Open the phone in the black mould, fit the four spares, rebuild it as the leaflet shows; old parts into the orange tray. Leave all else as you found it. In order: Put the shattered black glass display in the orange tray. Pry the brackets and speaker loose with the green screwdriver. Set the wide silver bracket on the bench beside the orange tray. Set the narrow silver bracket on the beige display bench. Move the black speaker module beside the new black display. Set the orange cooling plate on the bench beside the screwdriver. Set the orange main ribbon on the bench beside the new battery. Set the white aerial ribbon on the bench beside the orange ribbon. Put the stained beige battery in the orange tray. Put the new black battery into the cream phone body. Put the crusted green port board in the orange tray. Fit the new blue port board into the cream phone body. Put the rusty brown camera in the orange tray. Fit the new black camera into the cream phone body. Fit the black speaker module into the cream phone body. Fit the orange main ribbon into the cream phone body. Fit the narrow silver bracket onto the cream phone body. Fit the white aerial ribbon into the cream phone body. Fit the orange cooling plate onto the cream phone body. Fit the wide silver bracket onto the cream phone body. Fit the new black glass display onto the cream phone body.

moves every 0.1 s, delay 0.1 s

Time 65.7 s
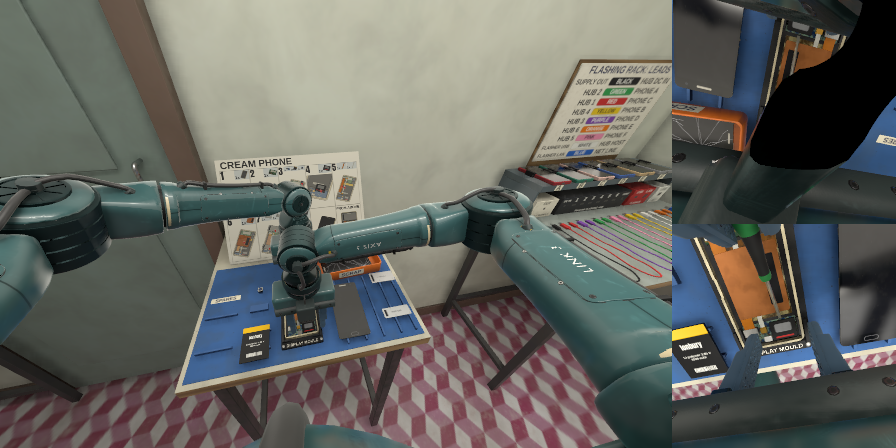C535 R484618317500600500598500521047e558550320 L480610339503599488402501480015e424536298

L500501499
L500502498499500500500
L501504496497500500500
L501505496497500499500
L501505496496500499500
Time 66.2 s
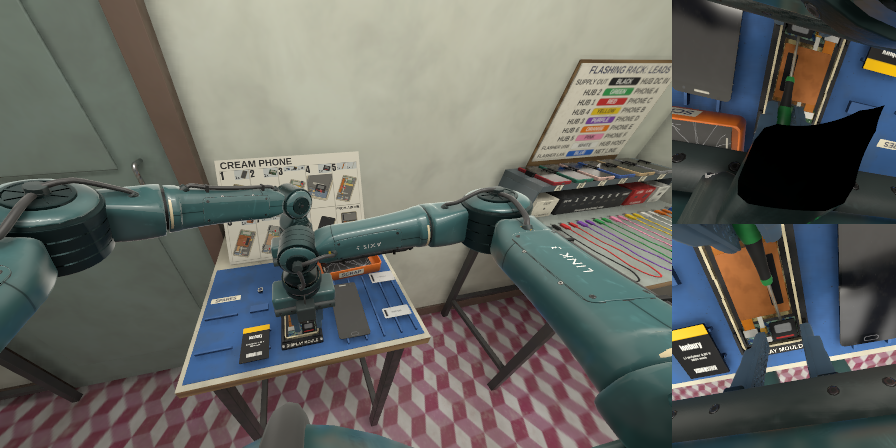C535 R484618317500600500598500521035e558550320 L480611339503599486402500480015e424537298

L500506498494500499500
L500505501493500499500
L500505502493500499500
L500504502493500498500
L500503502494500498500
